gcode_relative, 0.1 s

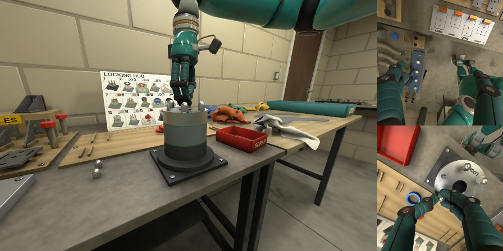R 438 -272 999, 0 0 -100, -47 88 0, 1, tips 0 -10 145, 12 7 146, -12 8 146. L 339 403 1263, 0 0 -100, 0 -100 0, 126, tips 0 75 145, 12 -74 147, -12 -74 147. Base. Head -40 15. Camera 175 -60 1019, 74 -62 -26, -64 -77 0

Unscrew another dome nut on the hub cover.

T1 G91 G1 X0.2 Y0.6 Z-0.4 A0.0 B0.0 C12.9 S0.0
